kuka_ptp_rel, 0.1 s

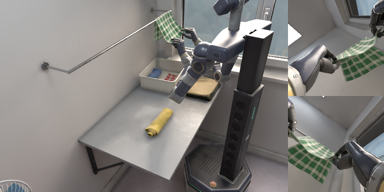R joints 1 19 24 90 129 -56 -114, 565 -228 1188, 89 41 20, -24 3 97, 0, tips 16 42 122, 16 54 124, 7 45 62, -10 43 56, -22 42 51. L joints 5 32 -71 89 -109 -67 91, 517 -46 1178, 98 8 20, 19 15 -97, 0, tips 14 -41 123, 17 -53 124, 6 -45 62, -10 -43 56, -22 -42 51. Torso joints 601. Base. Camera -543 1229 1808, 62 -55 -56, -70 -71 -7

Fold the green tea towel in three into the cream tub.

R: PTP_REL {A1 0.94, A2 -0.81, A3 -0.24, A4 3.32, A5 -1.87, A6 1.48, A7 3.78}
L: PTP_REL {A1 -1.53, A2 -0.18, A3 0.73, A4 2.29, A5 1.12, A6 -0.15, A7 -2.78}
